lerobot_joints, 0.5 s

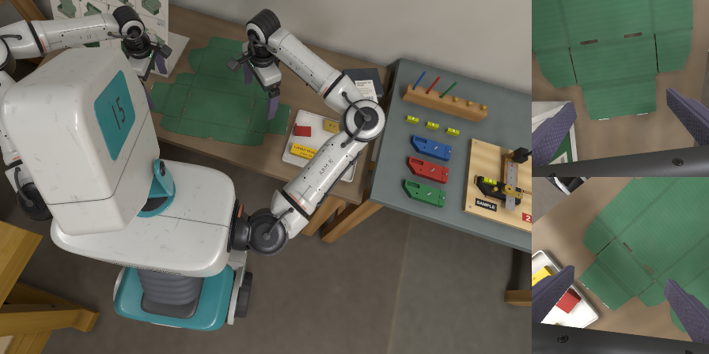R joints 113 36 -94 93 -71 98 -68, 464 -161 133, 0 1 -100, 80 60 0, 128. L joints 123 31 -125 92 -61 75 -43, 494 178 56, 0 0 -100, -100 3 0, 128. Torso joints 217. Base. Camera -96 -227 929, 37 1 -93, 15 -99 5
{"right_j1.pos": 112.8, "right_j2.pos": 35.6, "right_j3.pos": -93.9, "right_j4.pos": 93.4, "right_j5.pos": -70.7, "right_j6.pos": 98.0, "right_j7.pos": -68.3, "right_grip.pos": 100, "left_j1.pos": 123.3, "left_j2.pos": 30.7, "left_j3.pos": -124.5, "left_j4.pos": 91.7, "left_j5.pos": -61.5, "left_j6.pos": 75.0, "left_j7.pos": -43.0, "left_grip.pos": 100, "t1.pos": 216.7, "forward.pos": 0.0, "left.pos": 0.0, "turn_left.pos": 0.0}

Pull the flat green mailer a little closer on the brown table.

{"right_j1.pos": 114.3, "right_j2.pos": 37.8, "right_j3.pos": -97.4, "right_j4.pos": 92.1, "right_j5.pos": -70.6, "right_j6.pos": 97.1, "right_j7.pos": -52.0, "right_grip.pos": 100, "left_j1.pos": 123.4, "left_j2.pos": 30.7, "left_j3.pos": -124.5, "left_j4.pos": 91.7, "left_j5.pos": -61.4, "left_j6.pos": 75.0, "left_j7.pos": -43.0, "left_grip.pos": 100, "t1.pos": 216.5, "forward.pos": 0.0, "left.pos": 0.0, "turn_left.pos": 0.0}
